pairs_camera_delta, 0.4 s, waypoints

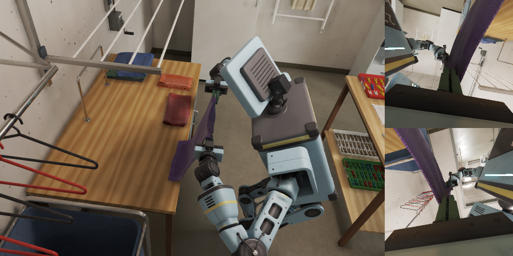R 107 -128 1437, -13 78 -62, 99 13 -4, 4. L 72 42 1264, 9 -57 82, -99 -12 2, 3. Base. Camera 1994, 6 -72 -69

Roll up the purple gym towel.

R: position x=+11 y=+44 z=+19 rotation rx=-0.8 ry=-0.1 rz=-0.2 grip=+2 | L: position x=+12 y=+46 z=+18 rotation rx=+0.1 ry=+0.2 rz=+0.2 grip=-1
